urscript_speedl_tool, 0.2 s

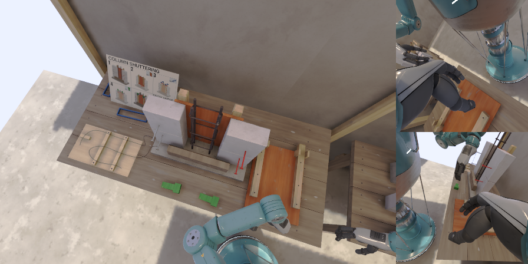R 589 888 -110, -15 93 -33, -79 10 61, 60, tips 15 9 124, 21 84 125, 4 85 125. L 311 918 -25, -9 98 17, -80 -17 57, 60, tips 15 -9 124, 21 -84 125, 4 -84 125. Base. Camera 1203, 2 93 36, 100 -2 0

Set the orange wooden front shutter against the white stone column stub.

speedl(in_tool([0.000, 0.000, 0.000, 0.00, 0.00, 0.00]), a=5) # right
rq_move(96) # right
set_thumb([0.000, 0.000, 0.000]) # right
set_index([0.000, 0.000, 0.000]) # right
set_middle([0.000, 0.000, 0.000]) # right
speedl(in_tool([0.000, 0.000, 0.000, 0.00, 0.00, 0.00]), a=5) # left
rq_move(96) # left
set_thumb([0.000, 0.000, 0.000]) # left
set_index([0.000, 0.000, 0.000]) # left
set_middle([0.000, 0.000, 0.000]) # left
set_base([-0.006, -0.046, -0.01])
